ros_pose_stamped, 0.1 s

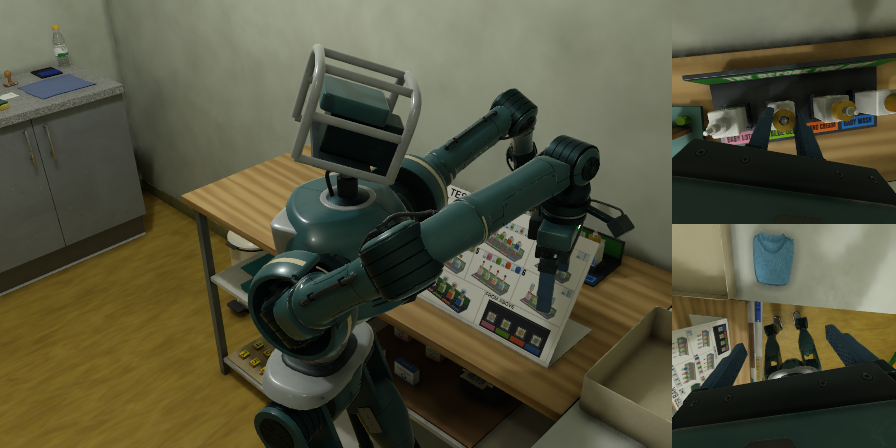R 413 -50 446, 0 0 -100, 0 -100 0, 110. L 215 765 117, 21 27 -94, 79 -61 0, 29. Base. Camera 554 -971 1073, -43 75 -50, 88 47 -4
right_pose: {position: {x: 0.4134, y: -0.0495, z: 0.4457}, orientation: {x: -1.000, y: 0.000, z: 0.000, w: 0.000}}
right_gripper: {position: 0.1100}
left_pose: {position: {x: 0.2154, y: 0.7647, z: 0.1175}, orientation: {x: -0.884, y: -0.434, z: -0.154, w: 0.077}}
left_gripper: {position: 0.0291}
base: {forward: 0.0000, left: 0.0000, turn_left: 0.000}

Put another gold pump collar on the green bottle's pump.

left_pose: {position: {x: 0.2153, y: 0.7644, z: 0.1153}, orientation: {x: -0.884, y: -0.434, z: -0.153, w: 0.076}}
left_gripper: {position: 0.0005}
base: {forward: -0.0001, left: 0.0000, turn_left: 0.000}
